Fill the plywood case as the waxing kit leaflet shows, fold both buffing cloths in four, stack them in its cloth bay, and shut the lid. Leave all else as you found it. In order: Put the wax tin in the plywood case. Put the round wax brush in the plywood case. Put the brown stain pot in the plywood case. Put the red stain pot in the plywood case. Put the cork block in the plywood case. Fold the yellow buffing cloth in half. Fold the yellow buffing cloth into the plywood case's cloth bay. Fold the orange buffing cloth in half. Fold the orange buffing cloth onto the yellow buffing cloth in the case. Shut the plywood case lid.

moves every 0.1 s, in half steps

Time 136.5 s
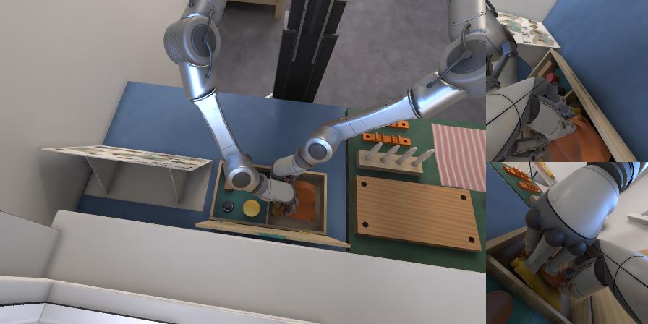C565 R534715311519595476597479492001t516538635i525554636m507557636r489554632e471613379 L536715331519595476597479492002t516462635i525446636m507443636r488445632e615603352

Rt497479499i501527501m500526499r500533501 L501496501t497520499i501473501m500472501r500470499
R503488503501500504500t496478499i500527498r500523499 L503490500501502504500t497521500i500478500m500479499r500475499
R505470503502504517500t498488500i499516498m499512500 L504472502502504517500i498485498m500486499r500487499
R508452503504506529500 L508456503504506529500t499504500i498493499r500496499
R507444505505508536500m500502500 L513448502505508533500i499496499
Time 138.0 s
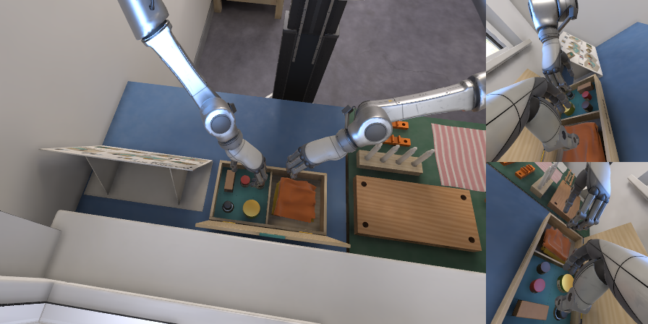C565 R500693333484598488590509457052t513517634i525585635m507585635r489585632e441580393 L544687334482598492594520529052t513483634i525415635m507415635r488415631e659617364

R434504588506534486500 L494466484492468512500e512560532
R434504591506534486500 L487468477487468512500e495566531
R434506591505532488500 L479470470484468512500
R434506588505532488500 L475470466484468512500
R439506584505532488500 L471472462484468512500
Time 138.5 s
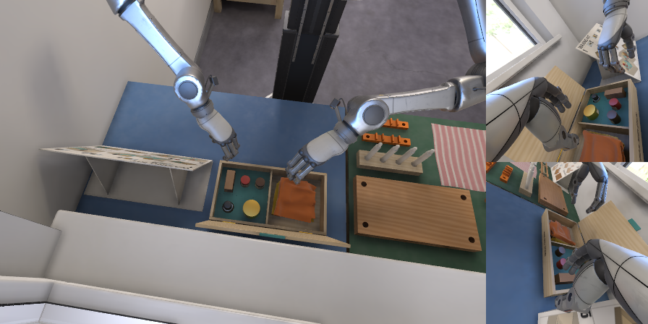C565 R484694354493600496575503434052t513517634i525585635m507585635r489585632e419589424 L541679327476595478580532550052t513483634i525415635m507415635r488415631e658634372

R448504574505528488500 L470472460484468512500
R462504553503520492500 L471472462484468512500
R483502526 L471472462484468512500
R498500507 L470472460484468512500
L467472460484468512500e427536511
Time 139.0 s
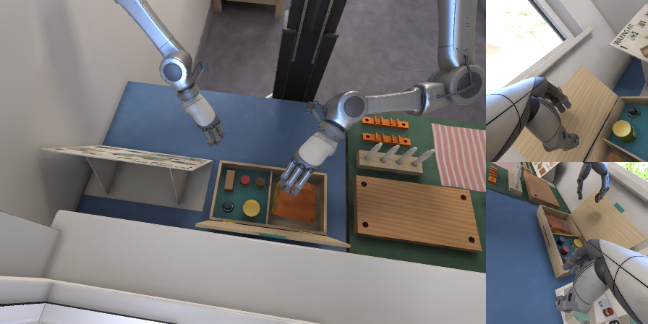C565 R473695368500600499561500421052t513517634i525585635m507585635r489585632e413591441 L532670314476587457556548567052t513483634i525415635m507415635r488415631e643648378

L468470461484468512500
L467468463484470512500
L465470464484468512500
L465472464484468512500
R503498503 L467472463482468510500
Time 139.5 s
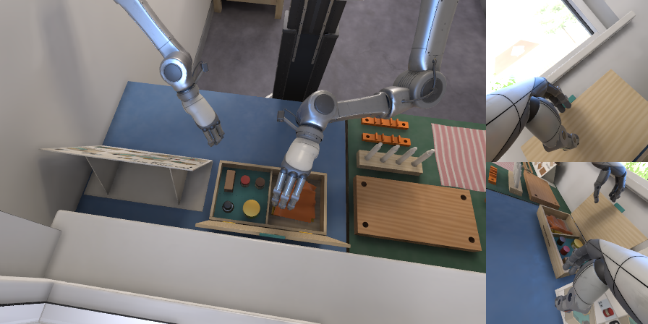C565 R473695368500600500562500421052t513517634i525585635m507585635r489585632e413591441 L524663303481579441532561572052t513483634i525415635m507415635r488415631e622654380

L471476462482468510500e415488501
L472480460485472510500
L476488455490482507500
L482496449494490503500
L489504446
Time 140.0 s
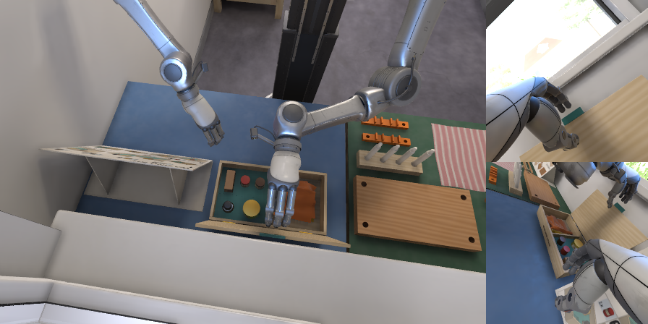C565 R473695368500600500562500421052t513517634i525585635m507585635r489585632e413591440 L517659289491570429509571569052t513483634i525415635m507415635r488415631e604649379

L493512450499500501500
L495520461
L497528476
L500532494
L504528507
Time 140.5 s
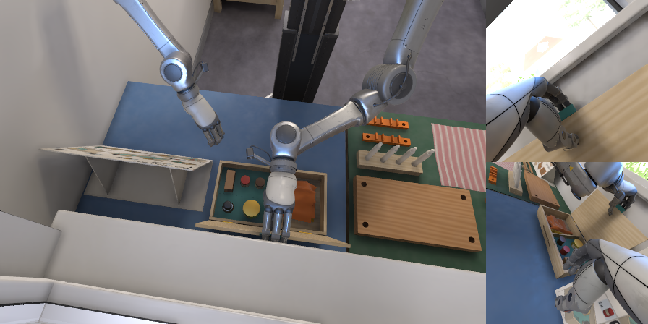C565 R473695368500600500562500421052t513517634i525585635m507585635r489585632e413591441 L515664279491570429509572569052t513483634i525415635m507415635r488415631e599646377

L504516507
hold
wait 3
L503496503
L504496502
L506496500
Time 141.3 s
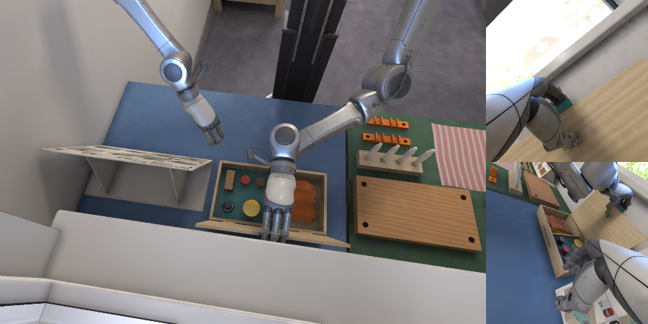C565 R473695368500600500562500421052t513517634i525585635m507585635r489585632e413591441 L516668280491570429509572569052t513483634i525415635m507415635r488415631e599647378

R503498503
hold
hold
L507488529t500498500i500501500m500501500r500501500e513508502
L511482557t501494500i500504500m500505500r500504500e528522510
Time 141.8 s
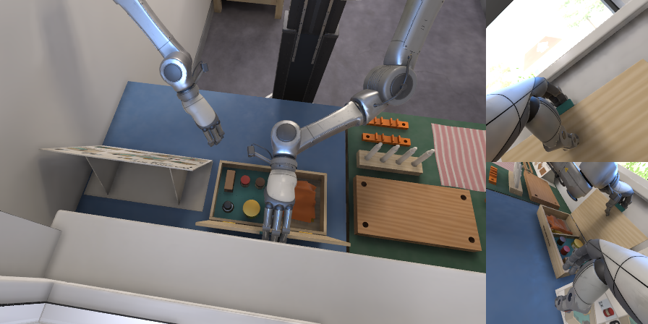C565 R473695368500600500562500421052t513517634i525585635m507585635r489585632e413591441 L516667282491570429509572569052t513483634i525415635m507415635r488415631e601647378

L515480580t501491500i500501500m500508500r500500501e533534522
L516482593t501494500i500499500m500510500r500499500e529538530
L516492596t501496500i500498500m500505500r500498500e526540535
L516504596t501496500m500500499e522540539
L515516594m500498500e519540542
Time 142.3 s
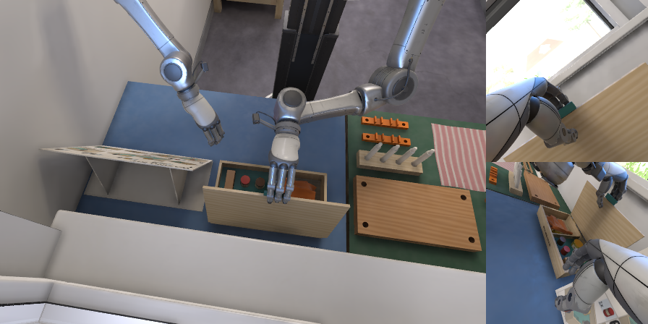C565 R473695368500600500562500421052t513517634i525585635m507585635r489585632e413591441 L520665308491570429509572569038t515474634i525415635m507424635r488415631e610658387

L515528594t500497499i500503500m500502500e519538545
L515540589t500500499i500501500m500501500r500501500e517536546
L515550583t500501500i500504500m500504500r500505500e516534548
L513560577t500502500i500507500r500508500e514532546
L511566573t500502500i500510500r500510500e513528545
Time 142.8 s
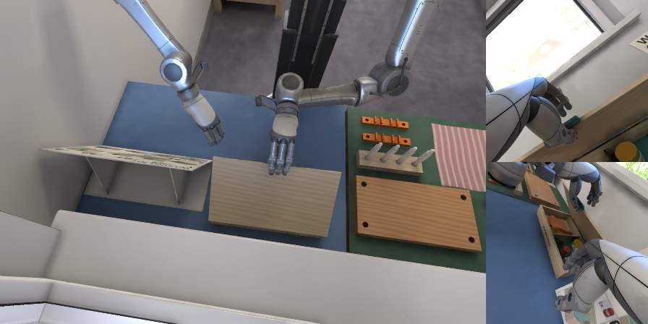C565 R474695368500600500562500421052t513517634i525585635m507585635r489585632e413591441 L522678330491569429509572569036t514476634i525421635m507427635r488421631e615668399

L511572563t500497500i500500499m500499500e510524542
L510576556t501491499i500499500m500500499e508520539
L509576546t501486497i500499499m500502499e504516534
L506570537t501488497m500502499e500512527
L506560527t501490498i500504500m500504500r500502500
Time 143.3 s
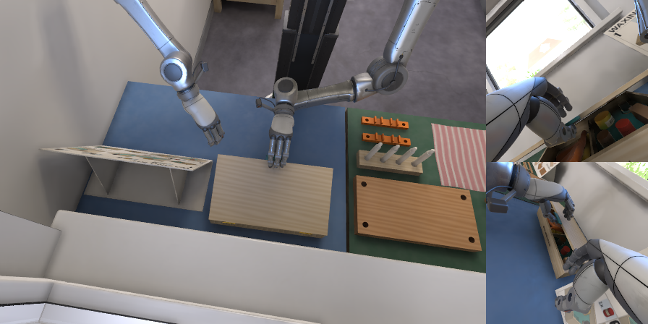C565 R474695368500600500562500421052t513517634i525585635m507585635r489585632e413591440 L524698342491569428509572569025t516467632i525424634m507428634r488426631e617673409

L506550519t500494499i500503500r500503500
L504542513t500495499
L502532509t500495499i500503499m500503499r500503500
L503522506t498509502i500501501m500496501r500498500
L504514504t498511503i500501501m500496501
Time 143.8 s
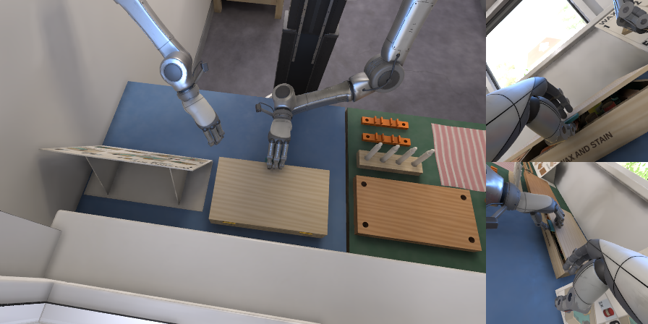C565 R474695368500600500562500421052t513517634i525585635m507585635r489585632e413591440 L524707345491569429509572569019t516464633i525427634m507432634r488430631e616675413

L503512503t498512502
L503510503
L503508503t500501500
L503504503t500498500
L503502503t501496500
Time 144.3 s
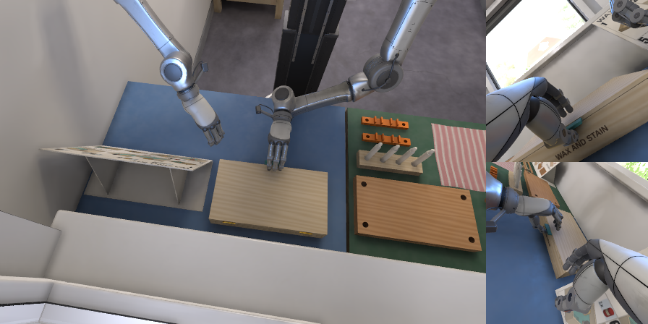C565 R473695368500600500562500421052t513517634i525585635m507585635r489585632e413591440 L524710345491569429509572569034t514478635i525427635m507428635r488427631e616675413

L503502503t501495500
L501504501t501494499
L501504501t501495499
L501504501t501495499
L501504501
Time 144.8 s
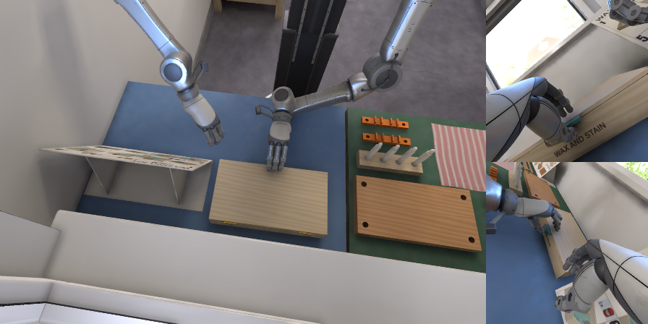C565 R473695368500600500562500421052t513517634i525585635m507585635r489585632e413591440 L524712345491570429509572569028t515471634i525427635m507428635r488427631e616675414

L501502501
L503502503t500499500
Lt500501500
hold
hold
L506498522t499504500i500497500m500497500r500497500
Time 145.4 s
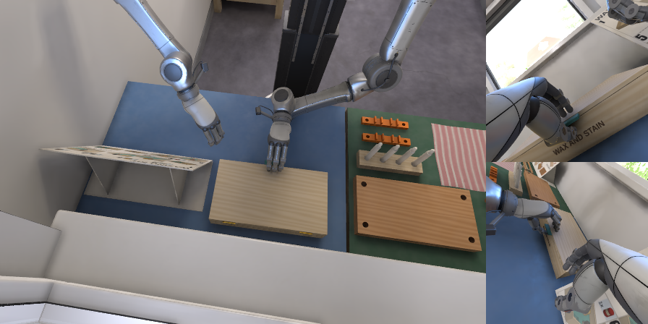C565 R474695368500600500562500421052t513517634i525585635m507585635r489585632e413591440 L524712345491570429509572569027t515471634i525427635m507428635r488427631e615675414

L508496542t499507500i500493500m500493500r500493500
L510496553t498510500i500490500m500490500r500490500e512508519
L514492552t499508500i500492500m500492500r500492500
L524486548504500499500m500495500r500495500
L534474544510500499500
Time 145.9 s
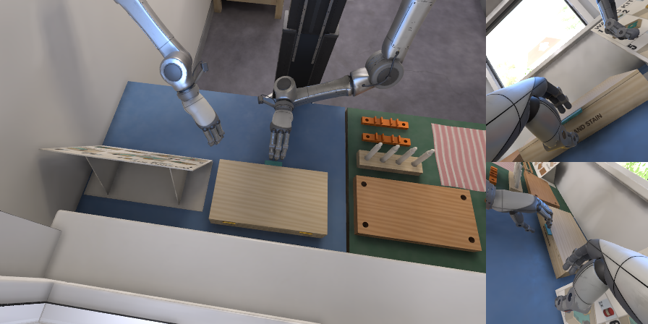C565 R473695368500600500562500421052t513517634i525585635m507585635r489585632e413591440 L527711358491571430509571570048t513481634i525417635m507417635r488417631e620677420

L553456536517498498500t500501500
L572440527523498496500e570502515
L579432523526500496500e573498513
L578434521524500497500e563498513
L567444518521500497500e548498511
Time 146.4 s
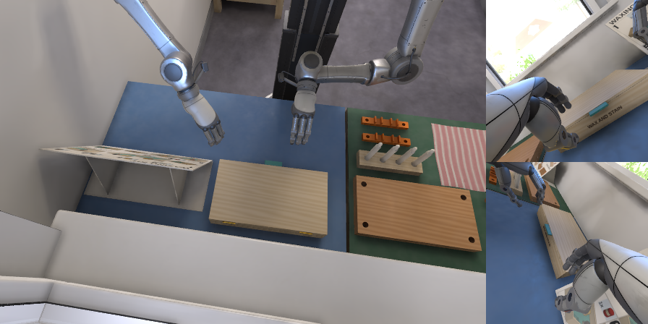C565 R474695368500600500562500421052t513517634i525585635m507585635r489585632e414591440 L543698366492583444511556582049t513482634i525417635m507416635r488416631e638678425

L552456513516498497500e531496507
L529474509
L511492503501500499500
hold
hold
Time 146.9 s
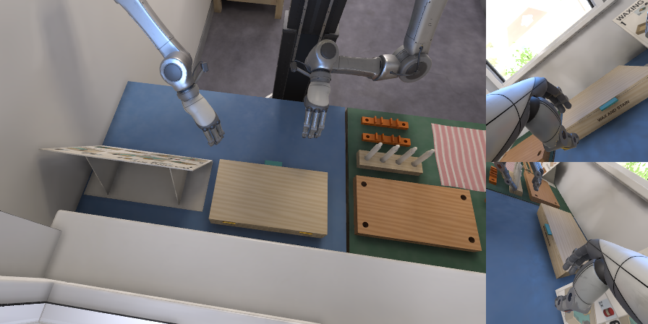C565 R473695368500600500562500421052t513517634i525585635m507585635r489585632e414591440 L552691368494588453512548587049t513482634i525417635m507416635r488416631e643677427

L501498501
hold
hold
L501500501
hold
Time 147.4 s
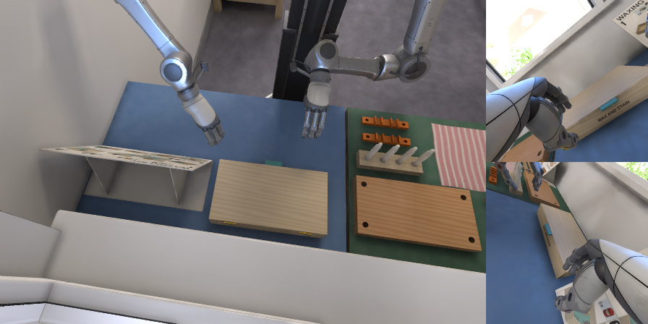C565 R474695368500600500562500421052t513517634i525585635m507585635r489585632e414591440 L552691368494588452512548587049t513482634i525417635m507416635r488416631e643677427

hold
hold
hold
hold
hold
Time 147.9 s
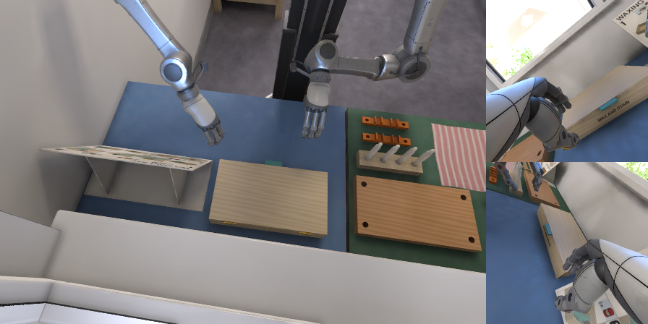C565 R474695368500600500562500421052t513517634i525585635m507585635r489585632e414591440 L552691368494588452512548587049t513482634i525417635m507416635r488416631e643677427

done
